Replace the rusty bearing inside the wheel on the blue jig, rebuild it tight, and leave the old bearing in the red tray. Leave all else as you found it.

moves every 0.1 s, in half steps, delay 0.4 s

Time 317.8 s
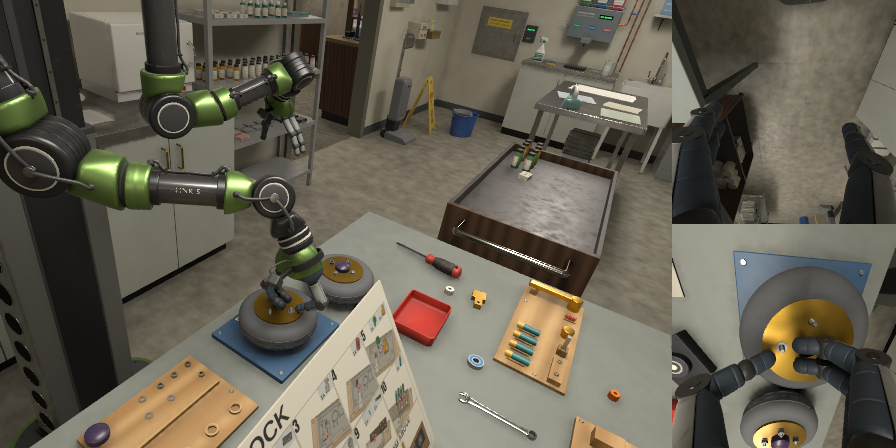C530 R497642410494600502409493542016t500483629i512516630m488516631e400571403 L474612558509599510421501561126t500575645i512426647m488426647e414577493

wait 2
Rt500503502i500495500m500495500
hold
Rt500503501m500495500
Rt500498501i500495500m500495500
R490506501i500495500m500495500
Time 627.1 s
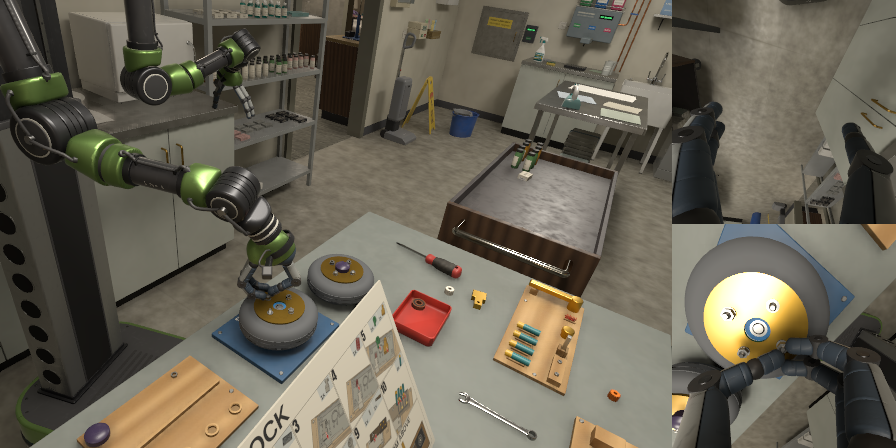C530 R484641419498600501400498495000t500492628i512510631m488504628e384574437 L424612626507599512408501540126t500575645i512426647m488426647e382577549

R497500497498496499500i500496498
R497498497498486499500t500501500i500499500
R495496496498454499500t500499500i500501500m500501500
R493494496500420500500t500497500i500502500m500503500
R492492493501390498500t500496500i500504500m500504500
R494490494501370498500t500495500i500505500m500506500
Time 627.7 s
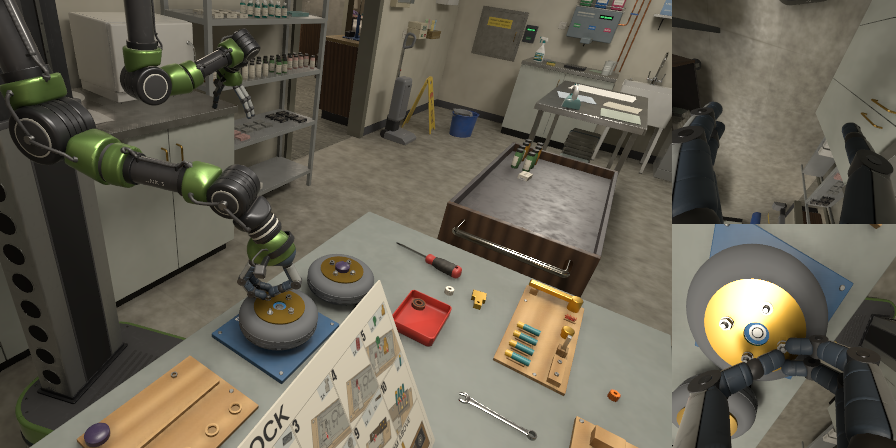C530 R484641419499600501400499505000t500492628i512510631m488504628e383574438 L424612626507599512408501540126t500575645i512426647m488426647e382577548

R496490492501358498500t500492501i500505500m500509502
R498492493501352498500t500494501m500509502
R500496494503352499500
R500496494502352501500
R501496492502352501500
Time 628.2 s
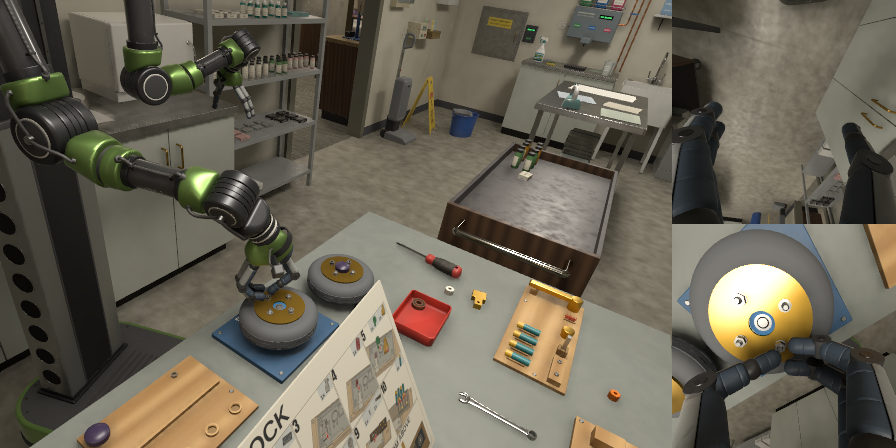C530 R483641418498600500414498450005t500488628i512513631m488508628e387573435 L424612626507599512408501540126t500575645i512426647m488426647e382577549

R502496492502352501500
R502496494501352503500
R503496497499352502500
R503496499499354502500
R504498499499354502500
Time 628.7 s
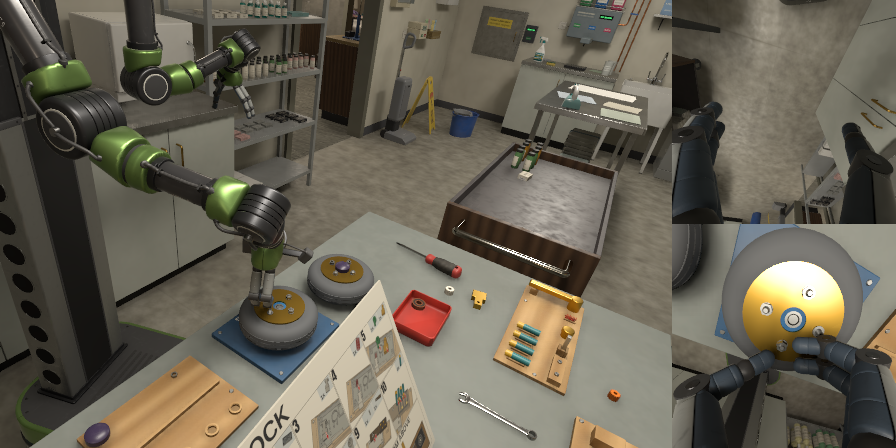C530 R483640416500600499505499400017t500482629i512517631m488516630e404564427 L424612626507599512408501540126t500575645i512426647m488426647e382577549

R504498501499352502500
R504496501500352500500
R503496503500352500500
R503498505500352500500
R500498506497352501500
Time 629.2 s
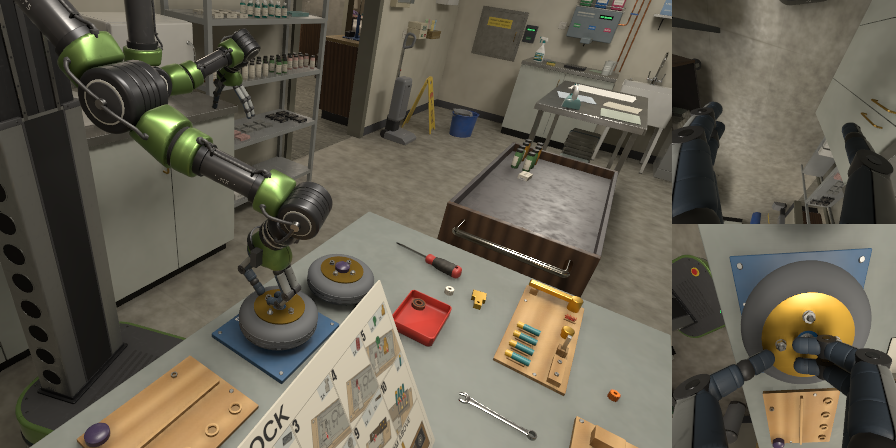C530 R484640415501600499591499458017t500482629i512517631m488516630e422550427 L424612626507599512408501540126t500575645i512426647m488426647e382577548

R498498506498352499500
R498500506498352499500
R496502505498352499500
R496506507498352499500
R494508506498352499500
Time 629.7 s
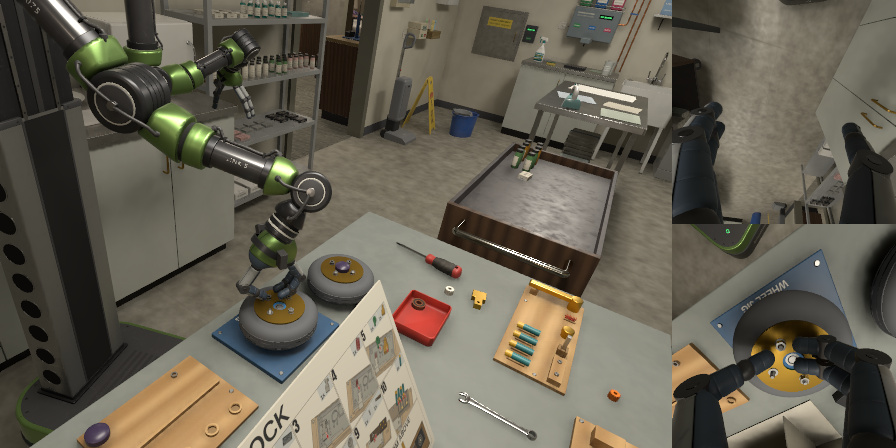C530 R486640416501600501579499561017t500482629i512517631m488516630e418555436 L424612626507599512408501540126t500575645i512426647m488426647e382577548

R494508504499380497500
R496504501499426497500
hold
R498500499
hold
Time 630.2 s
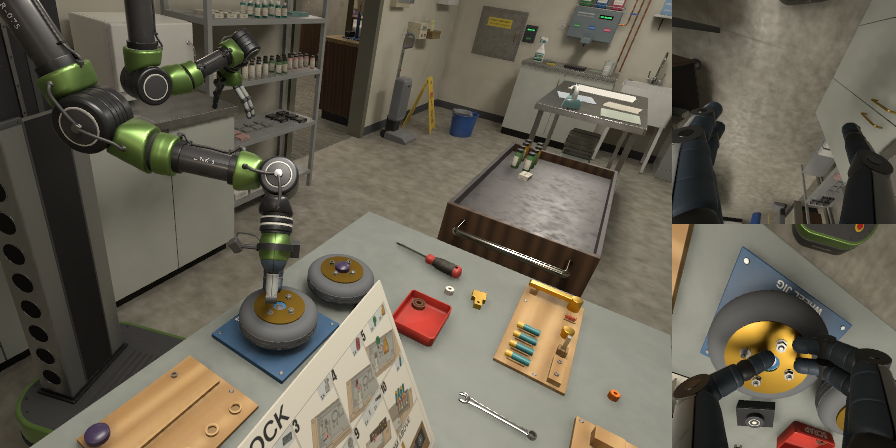C530 R486641418499600501482499598017t500482629i512517631m488516630e398568441 L424612626507599512408501540126t500575645i512426647m488426647e382577548

hold
R496498501500482500500
R496498501500466500500
R496498499501468498500
R496498499501482498500
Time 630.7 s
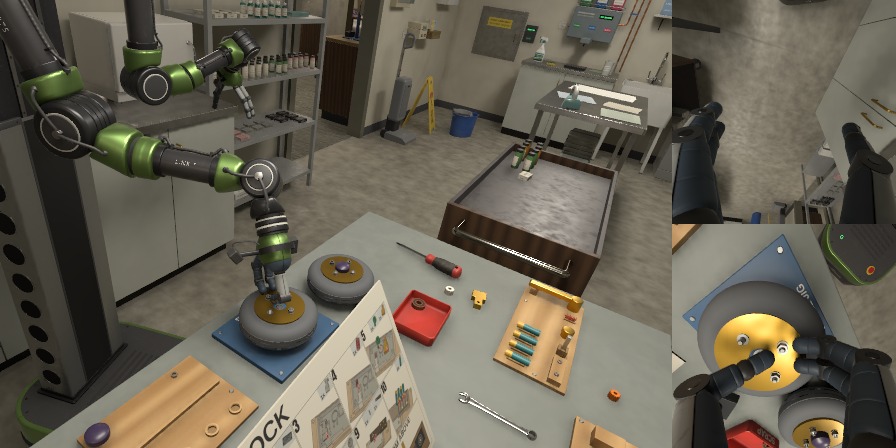C530 R486642418500600500451500587017t500482629i512517631m488516630e392571440 L424612626507599512408501540126t500575645i512426647m488426647e382577549

hold
hold
hold
Rt500505500i500495499m500496500
hold
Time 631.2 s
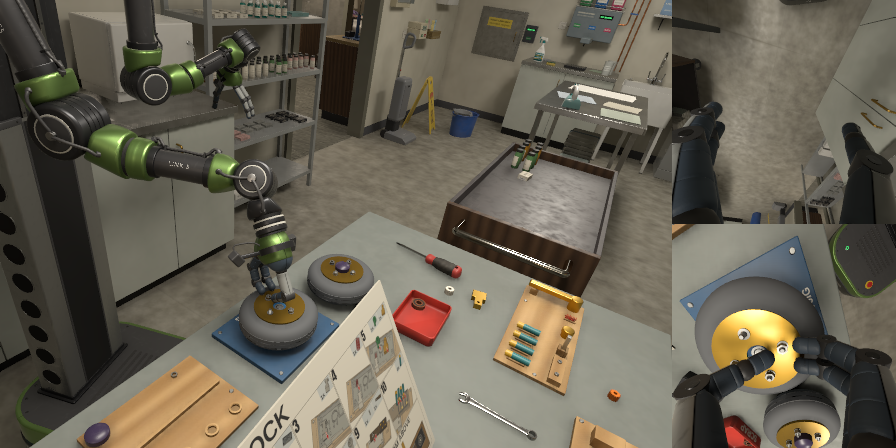C530 R485641418500600500438500579017t500482629i512517631m488516630e389572440 L424612626507599512408501540126t500575645i512426647m488426647e382577548

Rt500505500i500495500m500496501
Rt500505500i500495500m500496500
Rt500505500i500495500m500495500
Rt500505500i500495500m500495500
Rt500499500i500499500m500495500
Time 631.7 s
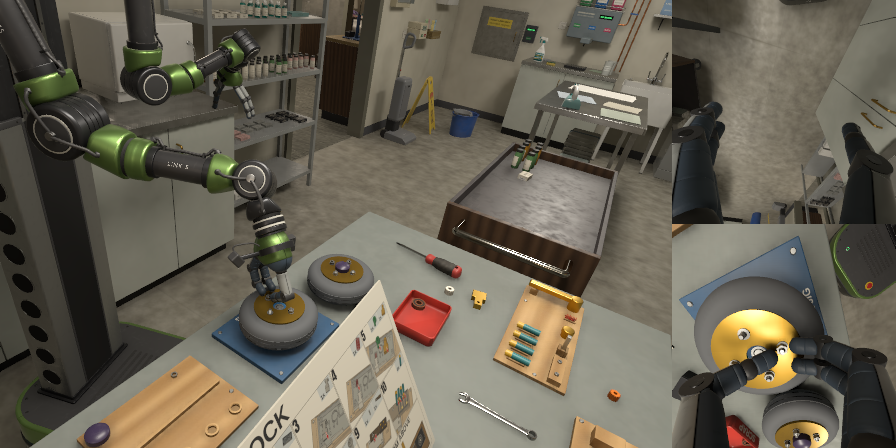C530 R485641418500600500438500578010t500486629i512513630m488513630e389572440 L424612626507599512408501540126t500575645i512426647m488426647e382577549

R498500499i500500499m500495500
Rt500503498i500498498m500500499
Rt500506497i500497498m500500498
R499500497500526500500i500497499m500501499
R499500497500570500500t500504499
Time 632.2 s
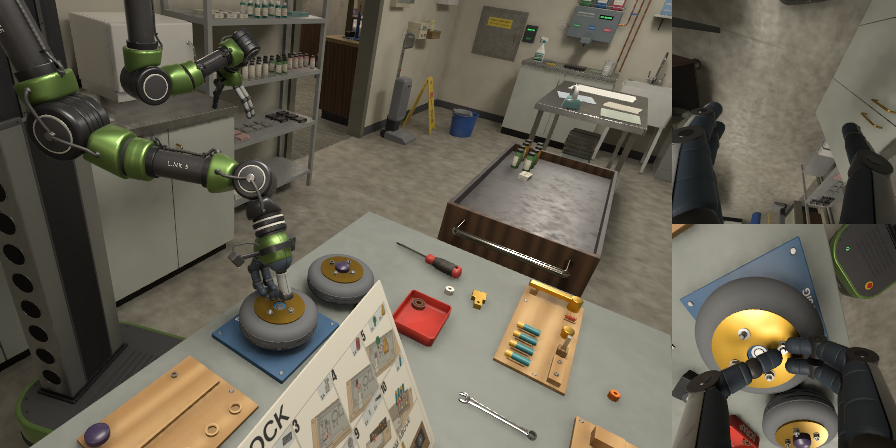C530 R485641418500600500438500578002t500489630i512510631m488507631e389572440 L424612626507599512408501540126t500575645i512426647m488426647e382577549

R501500496500610500500i500496498
R502502494500632500500i500495498m500499500
R501502492500640500500t500503498i500494497
R497502491500642500500
R494502492500642500500t500504498i500493497m500498499
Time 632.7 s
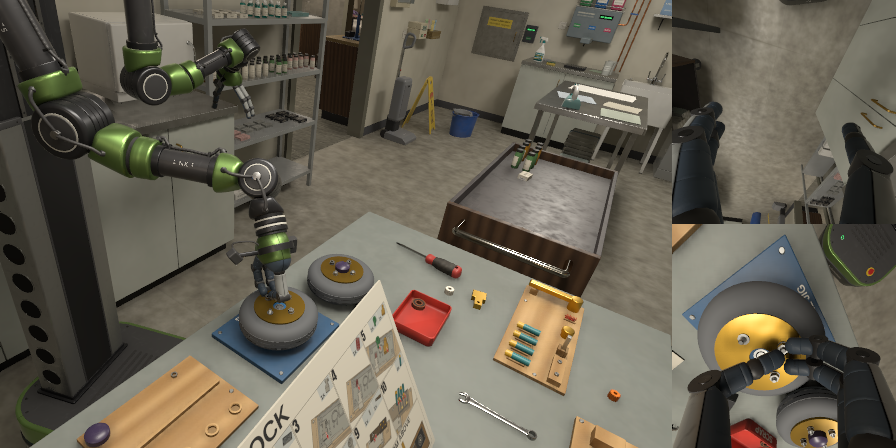C530 R486641418500600501457499590000t500492628i512510631m488507629e392571440 L424612626507599512408501540126t500575645i512426647m488426647e382577549

R494500492500642500500
R492500493502642501500
R491500495502642501500
R489502496504642501500
R489502496504642501500
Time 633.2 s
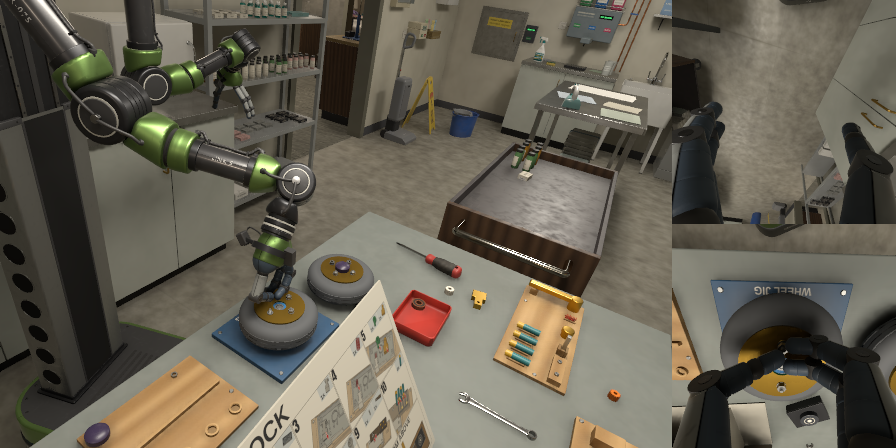C530 R486641416502600500555499584000t500492628i512510631m488505629e410562439 L424612626507599512408501540126t500575645i512426647m488426647e382577548

R488502498504642501500
R489502501504644501500
R489502501504644499500
R489502503504644499500
R491502503504642499500i500493496
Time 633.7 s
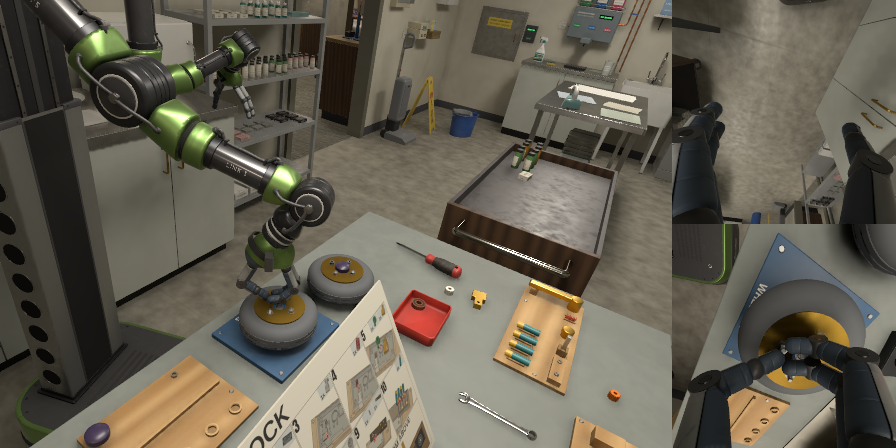C530 R485641415502600499600498495000t500492628i512510631m488504628e423550431 L424612626507599512408501540126t500575645i512426647m488426647e382577548

R492502506504642499500
R494502506504642499500
R496502507504644499500
R496502507503644499500
R498502508503644499500
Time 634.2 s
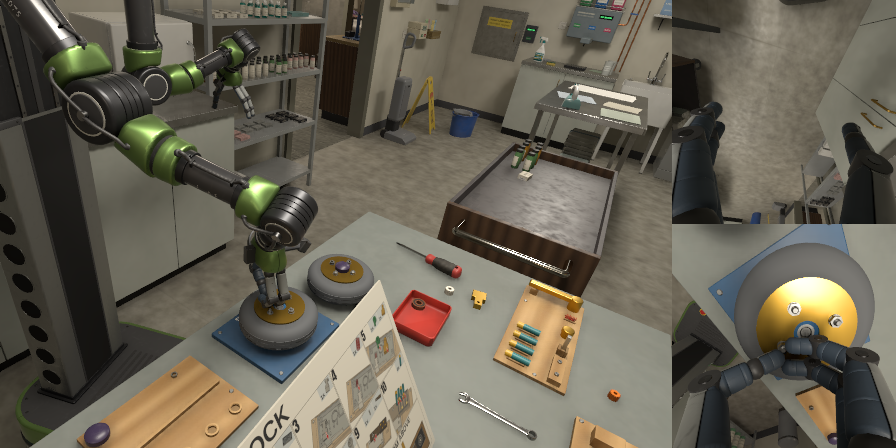C530 R483641416501600498546498411000t500492628i512510631m488504628e415557426 L424612626507599512408501540126t500575645i512426647m488426647e382577549

R500502506501642498500
R500502506501642498500
R501502504499638496500
R503502503499632496500t500504499i500492495
R504502501499616496500
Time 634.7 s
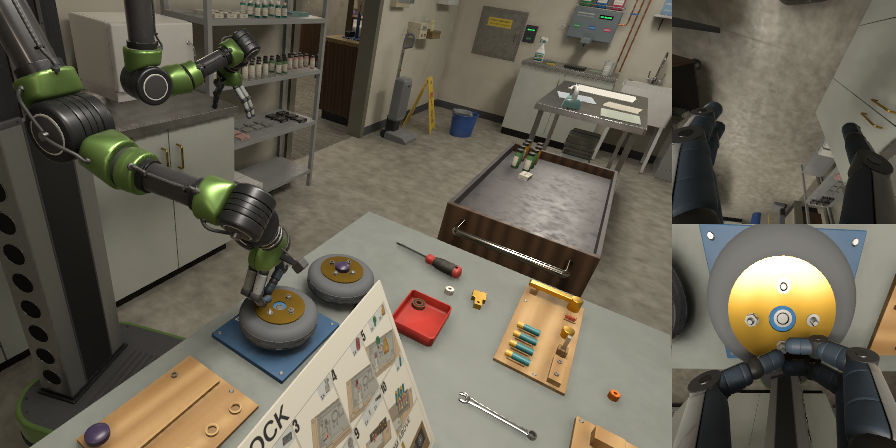C530 R483641418498600499446499416000t500492628i512510631m488504628e396569430 L424612626507599512408501540126t500575645i512426647m488426647e382577549

R502500501499578496500
hold
hold
R499502497
hold
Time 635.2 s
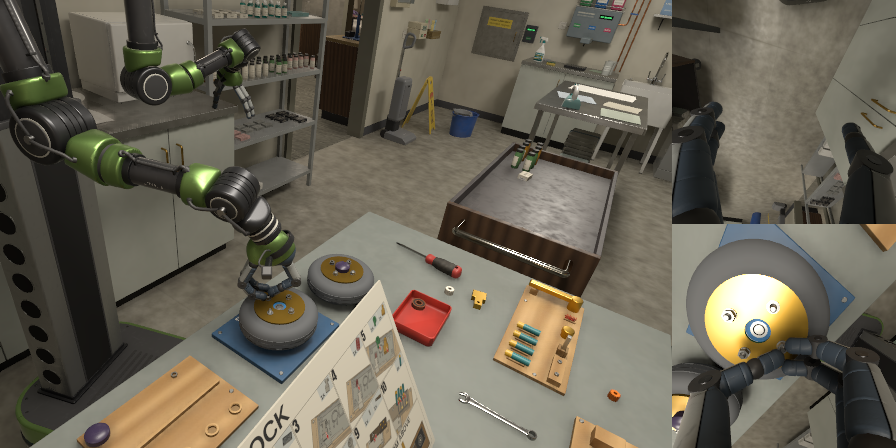C530 R484641418499600501400499495000t500492629i512510631m488504628e384574437 L424612626507599512408501540126t500575645i512426647m488426647e382577549

hold
R496502499500498500500t500502499i500496498
R496502499500494500500t500499500i500501500
R494500498500468500500t500498500i500502500m500502500
R492496498500432500500t500497500i500503500m500503500
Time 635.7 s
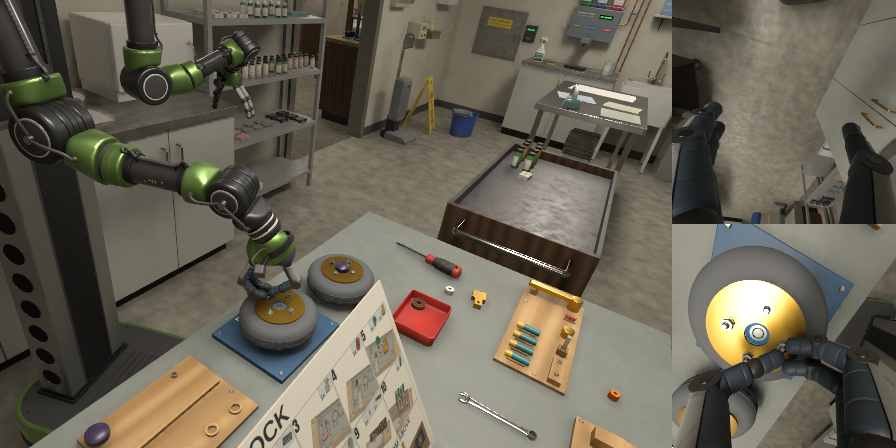C530 R484641419500600500400500505000t500492629i512510631m488504628e383574438 L424612626507599512408501540126t500575645i512426647m488426647e382577549

R491492495500400500500t500495500i500505500m500505500
R494490494500376500500t500491501i500507500m500510501
R496490494501364498500i500505500m500509502
R498492493503356499500m500507502
R498494493503352499500t500499500m500504501
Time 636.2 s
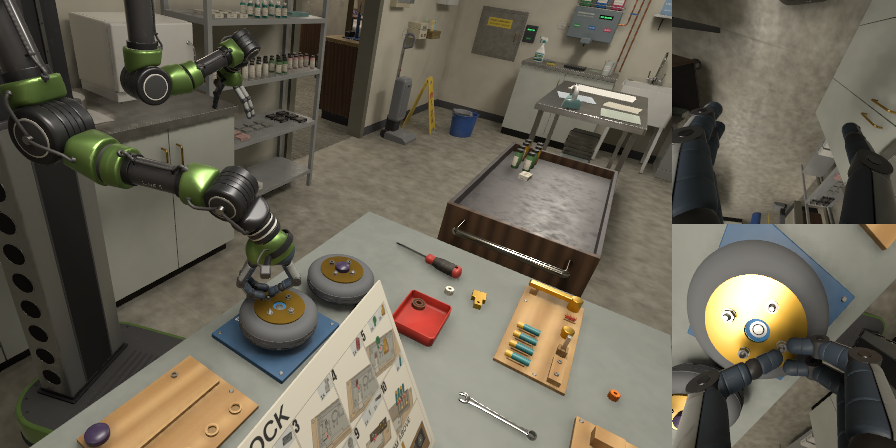C530 R484641418499600500402499482002t500490629i512512631m488506628e383574437 L424612626507599512408501540126t500575645i512426647m488426647e382577549

R501496492502352501500
R501496492502352501500
R502496492502352501500
R502496494502352501500
R501496496499352502500
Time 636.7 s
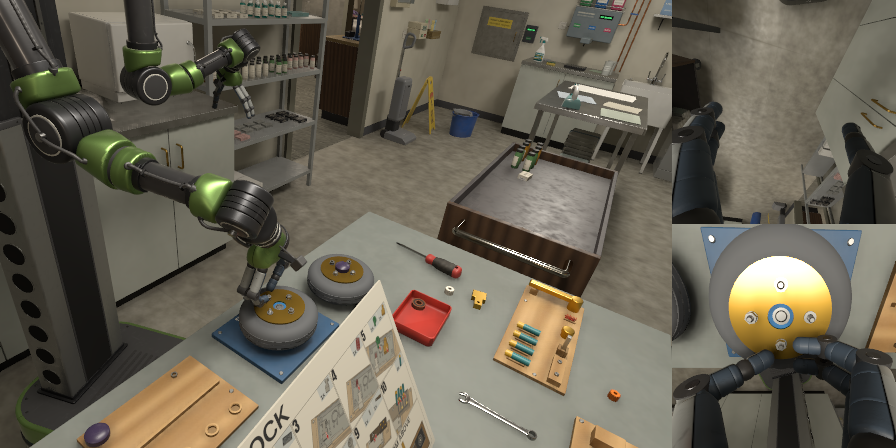C530 R483640417500600499464499407017t500482630i512517631m488516630e395569430 L424612626507599512408501540126t500575645i512426647m488426647e382577549

R503498497499352502500
R503496499499352502500
R504496501499352502500
R503496503500352500500
R503498503500352500500
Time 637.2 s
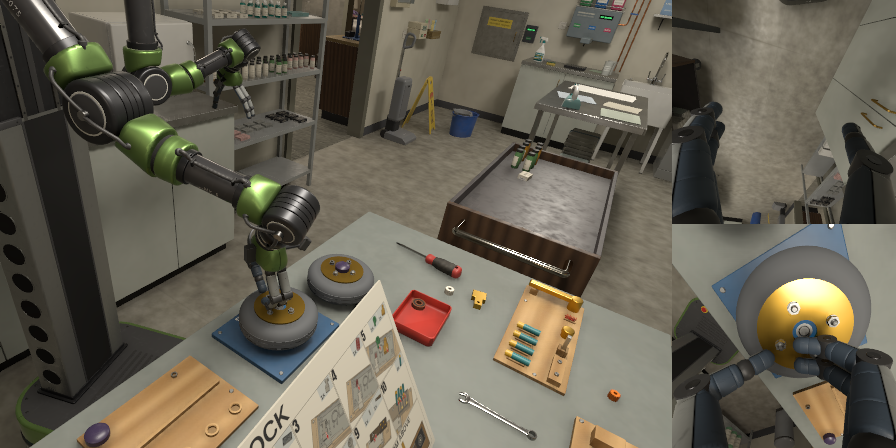C530 R484640415501600499566499425018t500482630i512517631m488517630e415556426 L424612626507599512408501540126t500575645i512426647m488426647e382577548

R503498503500352500500
R501498504497354501500
R500498506497354501500
R498500506498352499500
R498502508498352499500
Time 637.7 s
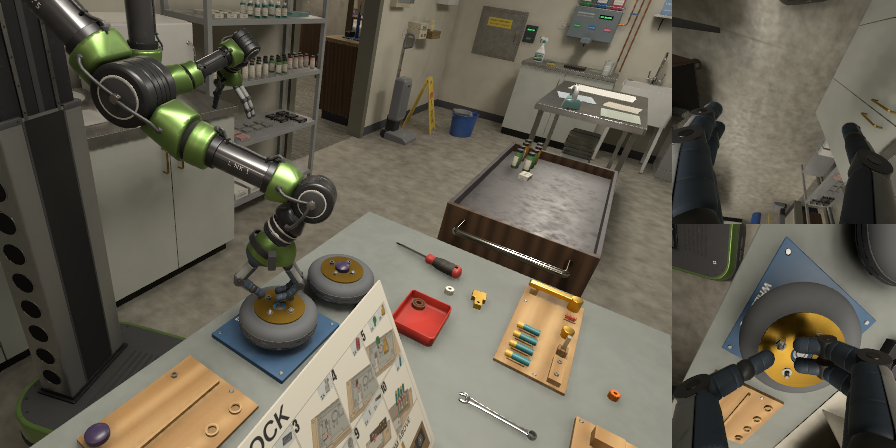C530 R485640416501600501597499524018t500482630i512517631m488517630e423550432 L424612626507599512408501540126t500575645i512426647m488426647e382577548

R496504505498352499500
R494508506498352499500
R494510504499364497500
R495508503499406497500
hold
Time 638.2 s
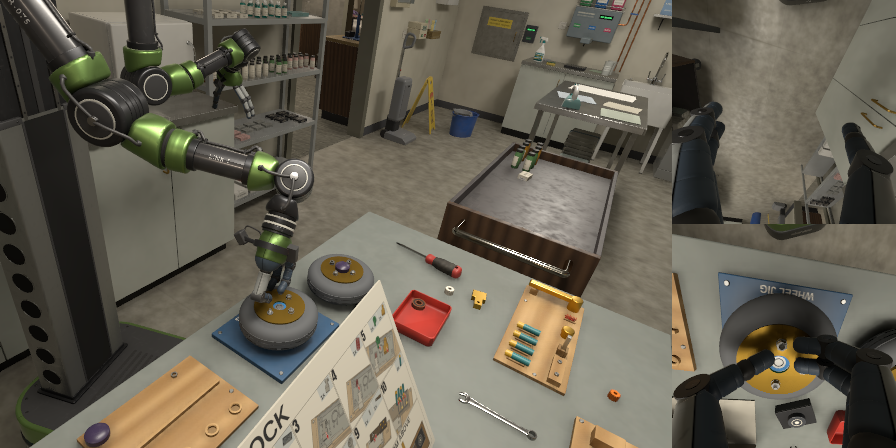C530 R486640417500600501524499597018t500482630i512517631m488517630e408563439 L424612626507599512408501540126t500575645i512426647m488426647e382577548

R498500499
hold
hold
Rt500501500i500499500
Rt500505500i500494500m500495501
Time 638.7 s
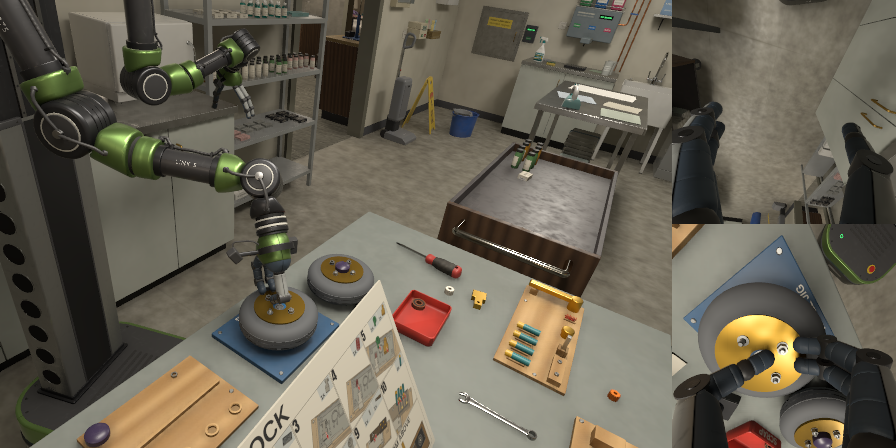C530 R486642418500600500452500588018t500482630i512517631m488517630e392571441 L424612626507599512408501540126t500575645i512426647m488426647e382577549

Rt500505500
Rt500505500i500494499m500495500
Rt500505500i500494500m500494500
Rt500505500i500495500m500494500
Rt500503500i500495500m500495500
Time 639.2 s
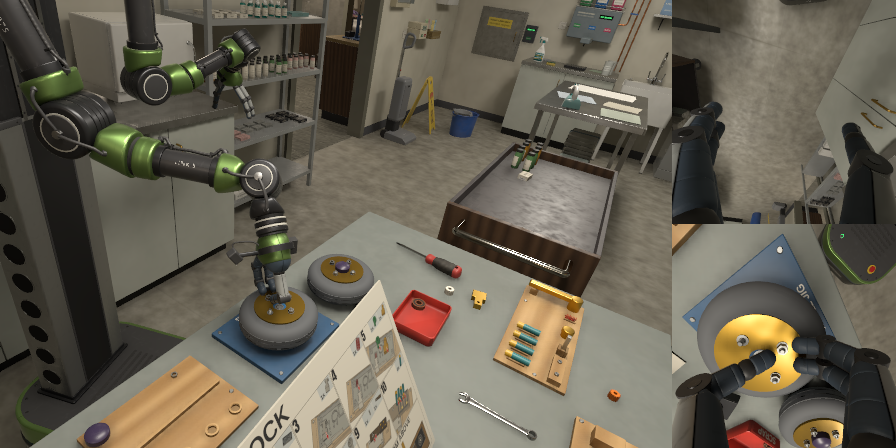C530 R486642418500600500452500588013t500485630i512515631m488515631e392571441 L424612626507599512408501540126t500575645i512426647m488426647e382577549

Rt500501499i500499499
Rt500505497i500495497m500497498
Rt500510493i500492495m500495496
Rt500512492i500490494m500493495
R499500497500530500500t500509494m500495496
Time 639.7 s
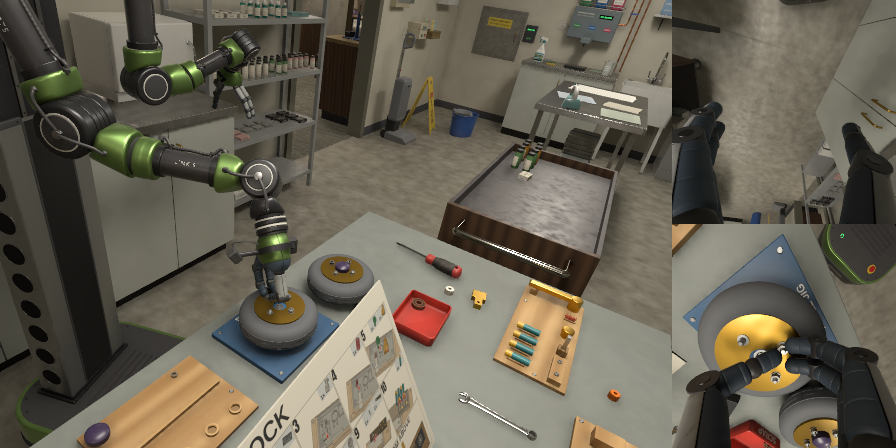C530 R486642418500600500452500588001t500489630i512509632m488507631e392571441 L424612626507599512408501540126t500575645i512426647m488426647e382577548

R499500496500576500500t500510494i500488493m500496498
R500500494500618500500
R500500494500640500500i500487492
R499500491500648500500
R497500491500650500500
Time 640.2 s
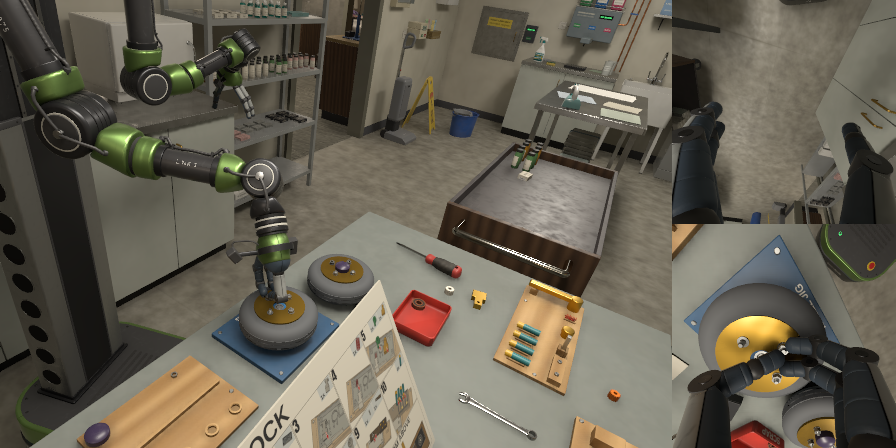C530 R486642418500600500460500591000t500492628i512510632m488502627e393571441 L424612626507599512408501540126t500575645i512426647m488426647e382577549

R494500492500650500500
R492500493500648500500
R492500493502648501500
R489500494503648499500
R489500496504650499500
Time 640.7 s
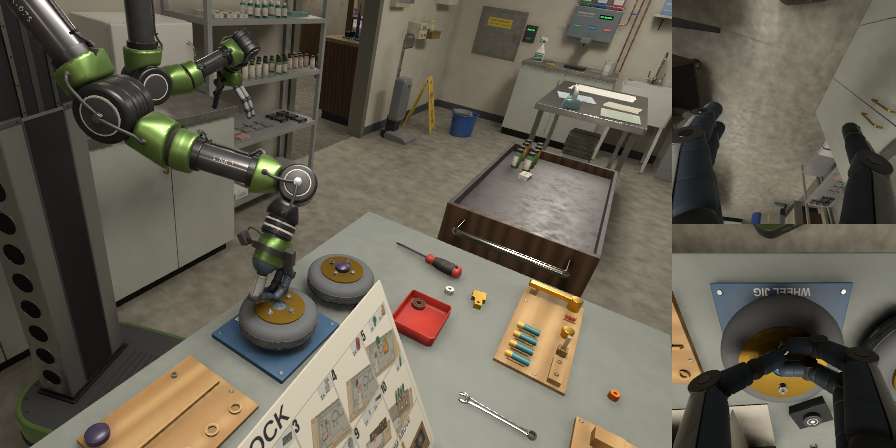C530 R486642416502600500557499582000t500492628i512510632m488501627e411561439 L424612626507599512408501540126t500575645i512426647m488426647e382577548

R488500498504650499500t500509495
R490500499504650499500
R491500501504650499500
R493500502504650499500
R492500504504650499500
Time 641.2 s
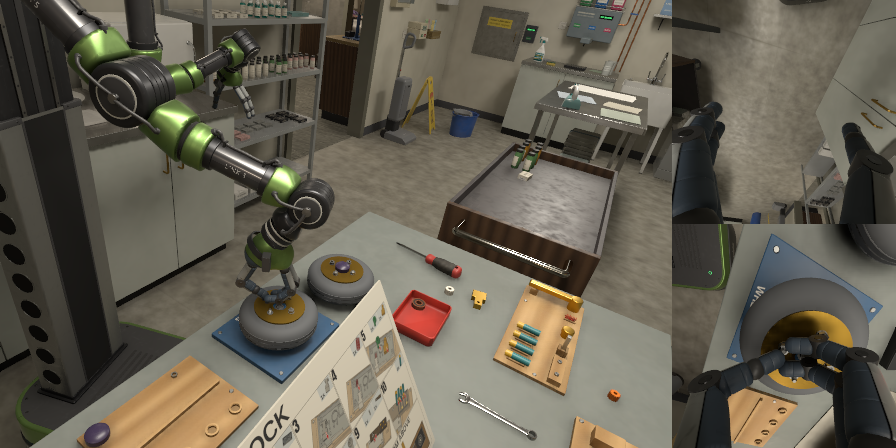C530 R485642416502600498599498487000t500492628i512510632m488501627e423550431 L424612626507599512408501540126t500575645i512426647m488426647e382577548

R492500504504650499500i500486491
R494500506504650499500
R496500505503650499500
R498500506503650499500
R498500506501650496500
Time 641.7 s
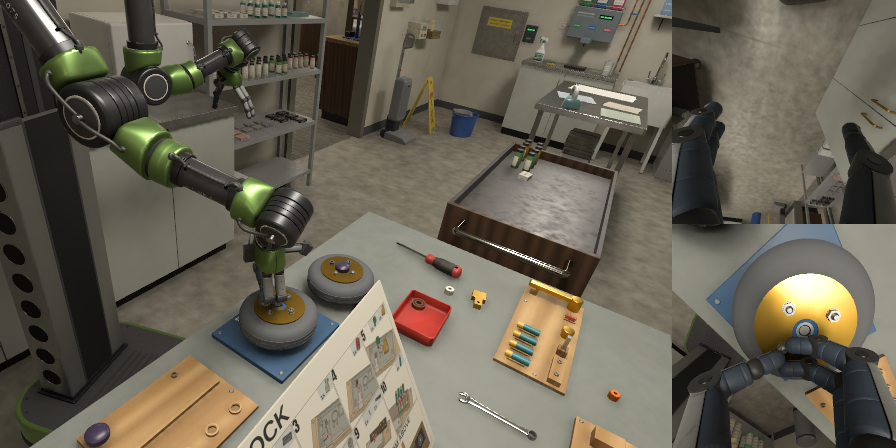C530 R483642416500600498533498406000t500492628i512510632m488501627e413558426 L424612626507599512408501540126t500575645i512426647m488426647e382577549

R501500504499650496500
R501500504499644496500
R501500503499634496500
R502500501499616496500
R502500501499578496500
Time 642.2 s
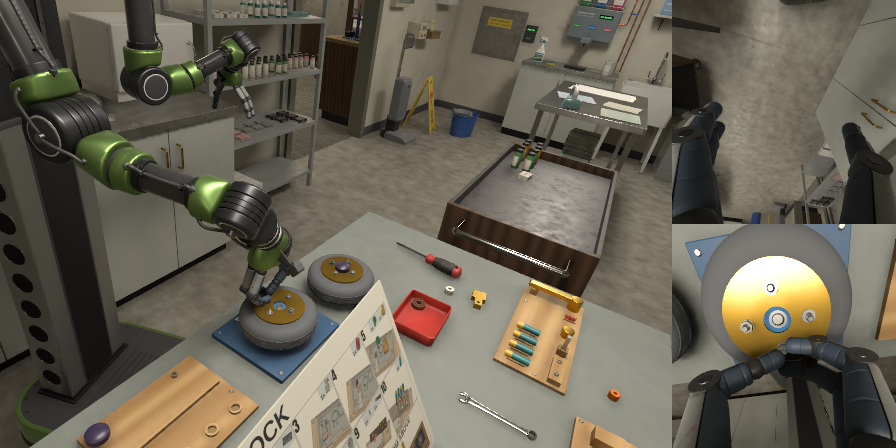C530 R483642418498600500431498427000t500492628i512510632m488501627e393570431 L424612626507599512408501540126t500575645i512426647m488426647e382577548

Rt500509496i500486490
hold
hold
hold
R496500499t500506497i500490493
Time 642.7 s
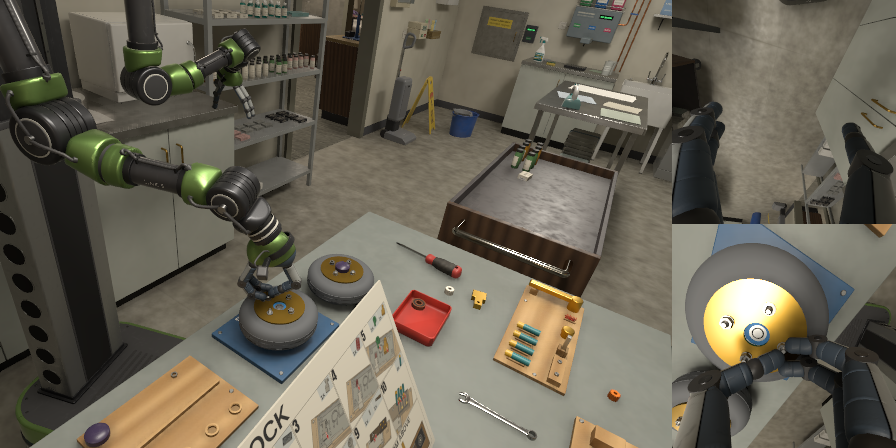C530 R484642418499600501400499502000t500492628i512510632m488501627e384574437 L424612626507599512408501540126t500575645i512426647m488426647e382577548

R496498499498498499500t500502499i500497498m500499500
R496494499498490499500t500499500i500501500m500501500
R496490499500476500500t500497500i500503500m500503500
R494488498500444500500t500496500i500504500m500504500
R495488496500412500500t500491500i500508500m500512501
R495494496501388498500i500506499m500512502
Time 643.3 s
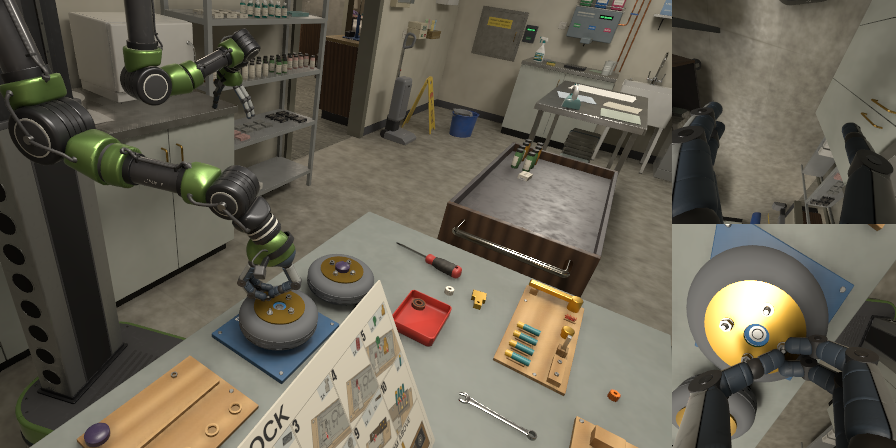C530 R484642418500600500400500504000t500492629i512510632m488501628e383574438 L424612626507599512408501540126t500575645i512426647m488426647e382577548

R496500494501378498500i500504499m500511502
R498506493501376498500m500506502
R497510495503382499500
R497508495503416499500
hold
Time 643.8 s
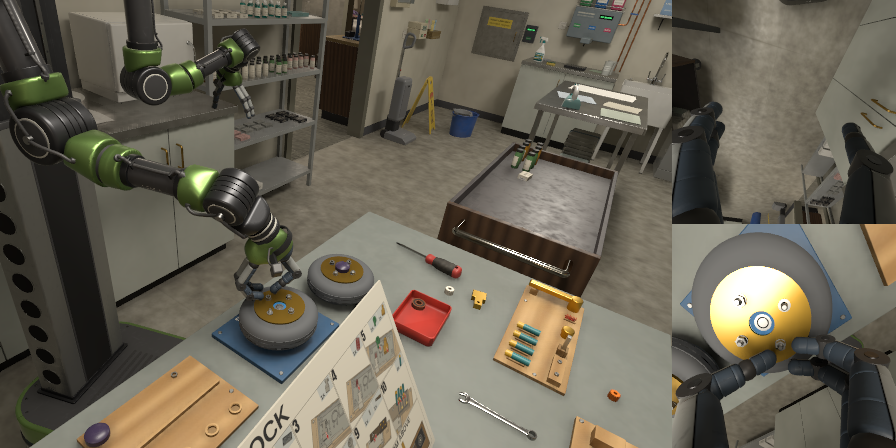C530 R483640418499600500412499453014t500483629i512517631m488512629e385573435 L424612626507599512408501540126t500575645i512426647m488426647e382577549

hold
hold
hold
R498498499
hold
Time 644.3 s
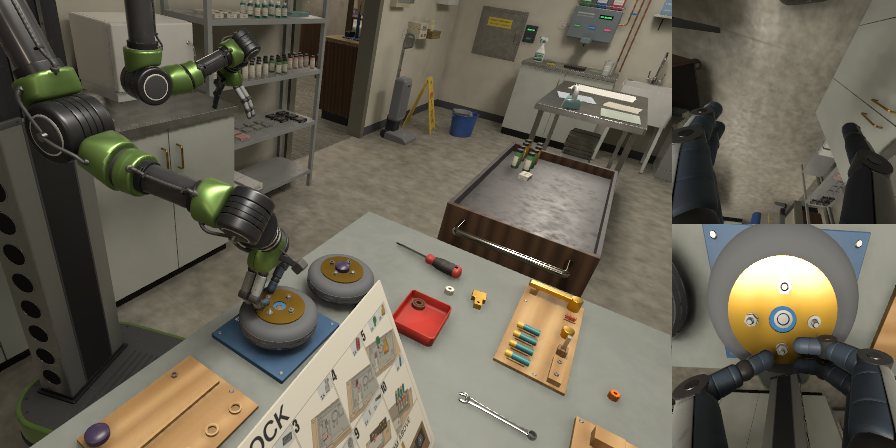C530 R483642417500600500458500409018t500482629i512517631m488516630e395569430 L424612626506599512408501540126t500575645i512426647m488426647e382577549

R500498500500494500500
R499496497498460499500
R499492496498420499500
R497492495498390499500
R500494494500378500500
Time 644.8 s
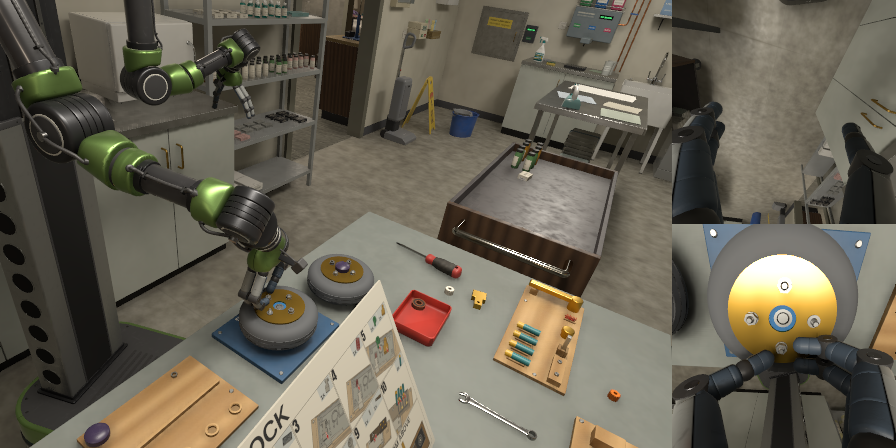C530 R483642417500600500458500409018t500482629i512517631m488516630e396569430 L424612626507599512408501540126t500575645i512426647m488426647e382577548

R499496496500376500500
R501496496500382500500
R500500500500418500500
R498504499500456500500
hold
